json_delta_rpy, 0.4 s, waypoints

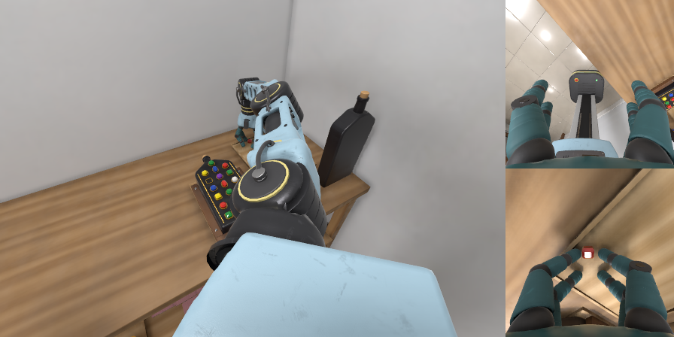R 237 -765 24, 0 5 -100, -100 2 0, 22, tips 19 -19 131, 19 19 131, -19 19 131, -19 -19 131. L 445 -37 348, 0 0 -100, 0 -100 0, 112, tips 19 66 131, 19 -66 131, -19 -66 131, -19 66 131. Base. Head -77 44. Camera 70 -83 564, 15 -70 -70, -98 -22 0

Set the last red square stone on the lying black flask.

{"right": {"position": {"x": 0.0, "y": -0.1, "z": -1.0}, "grip": 0.12, "thumb": {"thumb_x": 0.0, "thumb_y": 4.0, "thumb_z": 0.0}, "index": {"index_x": 0.0, "index_y": -5.1, "index_z": -0.1}, "middle": {"middle_x": 0.0, "middle_y": -6.0, "middle_z": 0.0}, "ring": {"ring_x": 0.0, "ring_y": 6.0, "ring_z": 0.0}}, "left": {"position": {"x": 0.2, "y": -0.1, "z": -0.2}}, "base": {"forward": -0.1, "left": 0.0, "turn_left": 0.1}, "head": {"pan": 0.1, "tilt": 0.0}}
